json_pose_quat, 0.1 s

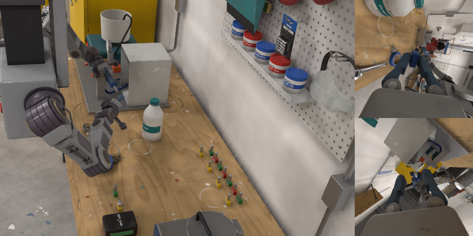R 344 228 214, 47 87 -18, -53 12 -84, 36. L 343 347 240, 38 -85 -37, -9 -43 90, 12. Camera 16 -1242 1176, 32 76 -56, 94 -31 11
{"right": {"position": [0.344, 0.228, 0.214], "rotation": [0.642, -0.663, 0.385, 0.019], "gripper": 0.036}, "left": {"position": [0.343, 0.347, 0.240], "rotation": [0.528, 0.826, 0.066, 0.188], "gripper": 0.012}}

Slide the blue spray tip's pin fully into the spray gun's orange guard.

{"right": {"position": [0.337, 0.208, 0.216], "rotation": [0.643, -0.663, 0.384, 0.020]}, "left": {"position": [0.358, 0.409, 0.259], "rotation": [0.414, 0.891, 0.052, 0.176], "gripper": 0.000}}
